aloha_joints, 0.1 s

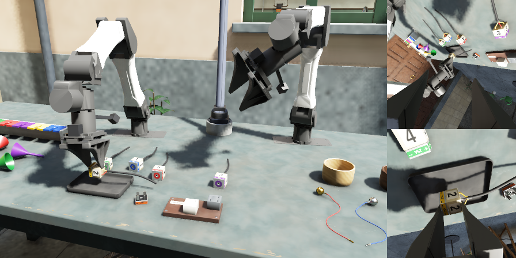R joints -3 24 88 54 85 3, 453 -304 863, 25 7 -97, 8 99 9, 32. L joints 23 1 91 54 46 -17, 340 61 1024, 9 -80 -60, 84 38 -39, 75. Camera 1189 46 1246, -93 -11 -34, -12 99 0
[0.405, 0.023, 1.592, 0.945, 0.796, -0.304, 1.00, -0.051, 0.413, 1.543, 0.939, 1.487, 0.048, 0.43]

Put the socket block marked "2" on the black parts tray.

[0.405, 0.023, 1.592, 0.945, 0.796, -0.304, 1.00, -0.053, 0.417, 1.558, 0.925, 1.486, 0.048, 0.30]
